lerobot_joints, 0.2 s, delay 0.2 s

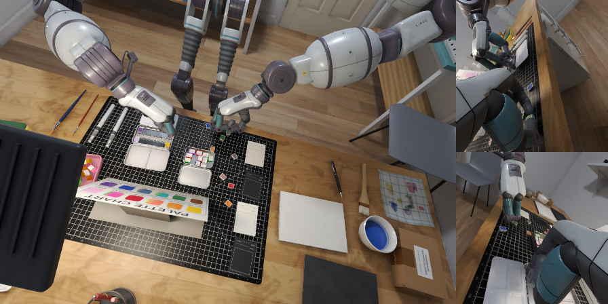R joints 55 37 -43 116 67 -61 -26, 583 4 31, 5 21 -98, 25 95 21, 0, tips 30 54 100, 26 59 153, 8 54 93. L joints 109 71 -120 133 26 -29 17, 510 195 8, 33 8 -94, -33 94 -3, 0, tips 24 -42 134, 27 -71 136, 9 -54 92. Torso joints 421. Base. Camera 948 177 654, -49 5 -87, -21 96 17
{"right_j1.pos": 54.9, "right_j2.pos": 36.5, "right_j3.pos": -43.0, "right_j4.pos": 115.5, "right_j5.pos": 67.0, "right_j6.pos": -61.1, "right_j7.pos": -26.4, "right_grip.pos": 0, "right_thumb_x.pos": 29.7, "right_thumb_y.pos": 53.9, "right_thumb_z.pos": 100.0, "right_index_x.pos": 25.9, "right_index_y.pos": 59.2, "right_index_z.pos": 153.5, "right_middle_x.pos": 8.2, "right_middle_y.pos": 54.4, "right_middle_z.pos": 93.3, "left_j1.pos": 108.8, "left_j2.pos": 70.6, "left_j3.pos": -119.7, "left_j4.pos": 133.0, "left_j5.pos": 25.7, "left_j6.pos": -28.7, "left_j7.pos": 17.3, "left_grip.pos": 0, "left_thumb_x.pos": 24.0, "left_thumb_y.pos": -42.2, "left_thumb_z.pos": 133.9, "left_index_x.pos": 27.2, "left_index_y.pos": -71.4, "left_index_z.pos": 136.0, "left_middle_x.pos": 9.0, "left_middle_y.pos": -54.5, "left_middle_z.pos": 92.5, "t1.pos": 421.2, "forward.pos": 0.0, "left.pos": 0.0, "turn_left.pos": 0.0}

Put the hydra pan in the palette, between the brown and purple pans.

{"right_j1.pos": 55.1, "right_j2.pos": 36.4, "right_j3.pos": -43.1, "right_j4.pos": 115.5, "right_j5.pos": 66.7, "right_j6.pos": -61.4, "right_j7.pos": -26.1, "right_grip.pos": 0, "right_thumb_x.pos": 29.2, "right_thumb_y.pos": 55.2, "right_thumb_z.pos": 99.9, "right_index_x.pos": 25.5, "right_index_y.pos": 61.5, "right_index_z.pos": 154.4, "right_middle_x.pos": 8.0, "right_middle_y.pos": 54.0, "right_middle_z.pos": 93.9, "left_j1.pos": 109.9, "left_j2.pos": 70.7, "left_j3.pos": -120.1, "left_j4.pos": 133.3, "left_j5.pos": 27.4, "left_j6.pos": -28.7, "left_j7.pos": 16.5, "left_grip.pos": 0, "left_thumb_x.pos": 25.0, "left_thumb_y.pos": -45.9, "left_thumb_z.pos": 131.1, "left_index_x.pos": 28.1, "left_index_y.pos": -68.0, "left_index_z.pos": 133.5, "left_middle_x.pos": 9.0, "left_middle_y.pos": -53.9, "left_middle_z.pos": 87.2, "t1.pos": 421.0, "forward.pos": 0.0, "left.pos": 0.2, "turn_left.pos": 0.0}
